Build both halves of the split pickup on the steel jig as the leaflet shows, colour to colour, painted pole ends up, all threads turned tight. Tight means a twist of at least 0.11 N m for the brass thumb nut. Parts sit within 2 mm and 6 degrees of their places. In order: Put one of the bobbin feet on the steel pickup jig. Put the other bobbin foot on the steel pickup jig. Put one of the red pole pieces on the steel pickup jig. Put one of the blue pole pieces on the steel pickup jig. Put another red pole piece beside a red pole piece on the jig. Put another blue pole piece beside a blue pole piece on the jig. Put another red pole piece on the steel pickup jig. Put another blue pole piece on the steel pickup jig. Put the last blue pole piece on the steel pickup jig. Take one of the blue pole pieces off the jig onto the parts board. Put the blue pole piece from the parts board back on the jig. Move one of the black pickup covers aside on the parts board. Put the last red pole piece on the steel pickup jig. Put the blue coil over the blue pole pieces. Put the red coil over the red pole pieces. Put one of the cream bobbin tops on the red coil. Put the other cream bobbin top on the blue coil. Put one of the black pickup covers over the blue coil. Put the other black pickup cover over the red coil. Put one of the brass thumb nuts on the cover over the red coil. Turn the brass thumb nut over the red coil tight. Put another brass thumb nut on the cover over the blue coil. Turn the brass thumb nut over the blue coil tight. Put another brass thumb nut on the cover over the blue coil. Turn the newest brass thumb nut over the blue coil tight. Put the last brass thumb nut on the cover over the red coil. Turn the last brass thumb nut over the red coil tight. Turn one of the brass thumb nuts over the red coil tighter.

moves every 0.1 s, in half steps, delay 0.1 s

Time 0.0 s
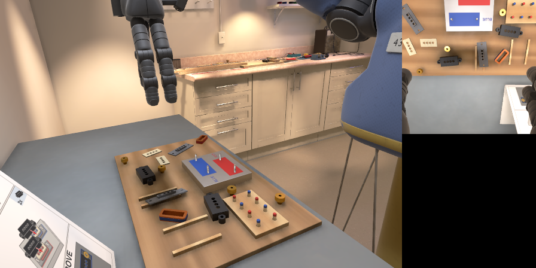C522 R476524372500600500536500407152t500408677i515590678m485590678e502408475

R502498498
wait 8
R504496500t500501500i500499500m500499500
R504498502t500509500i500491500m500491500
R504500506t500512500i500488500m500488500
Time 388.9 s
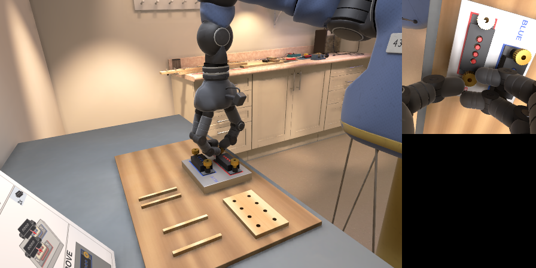C522 R508570393499600500418500442004t500483660i515517662m485500655e487445491

R500496496500434500500t500495499i500505499m500514502
R500496494500412500500t500497499i500501499m500514503e502500502
R500498494502406500500t500499500i500498499m500512504
R500498494502408500500t500501500e498502498
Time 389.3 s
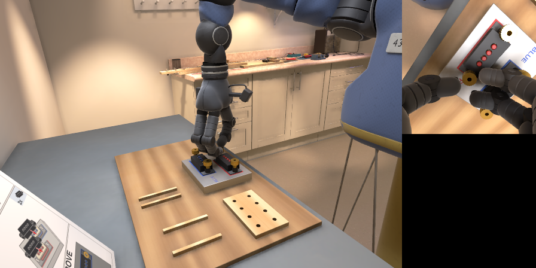C522 R507569393499600500457500410016t500478658i515521661m485514657e488444491

R502498492500408500500m500503502
R502496494500408500500t500501500e502498500
R504498494502406500500
R504496492502404500500e498500498
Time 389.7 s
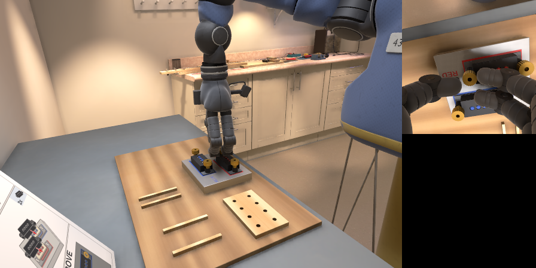C522 R507569392499600500526500404016t500479659i515519660m485518660e487443489

R506498494500404500500m500501500e502498500
R506498496500404500500
R508498496502404500500e500498500
R508498496502404500500e500498498
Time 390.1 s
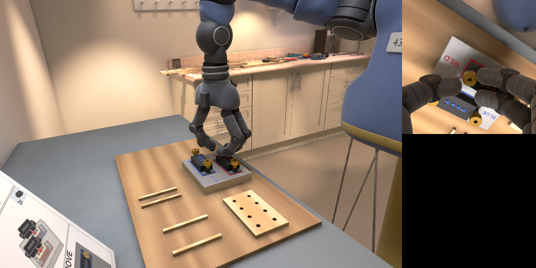C522 R507569391500600500585500447016t500480659i515519660m485518660e487442488

R508496496500404500500e502498502
R508496498500404500500e502500504
R508498500500406500500e502502504
R506498500500406500500e504500506
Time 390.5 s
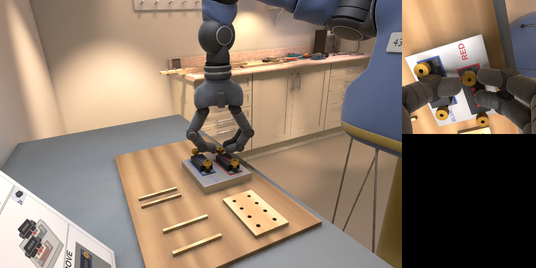C522 R509569390500600500598500518017t500480659i515519660m485519660e487440486

R506498500500408500500
R508498502502408500500
R506496504502406502500e502500506
R506496502500408500500
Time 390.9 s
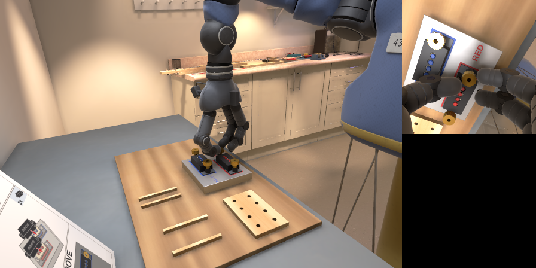C522 R510569391499600500556500583017t500480659i515519660m485519660e488439486

R506498502500408500500e503502512
R504498504500408500500
R502498504502406500500e503498512
R502498506502406500500
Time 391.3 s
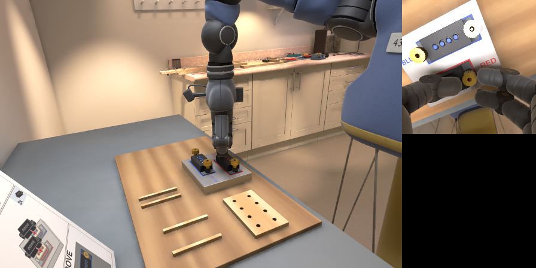C522 R510569392500600500497500600017t500480659i515519660m485519660e488439487

R502498504500408500500
R500498504500408500500e503502514
R498498504502408500500
R498496502502408500500
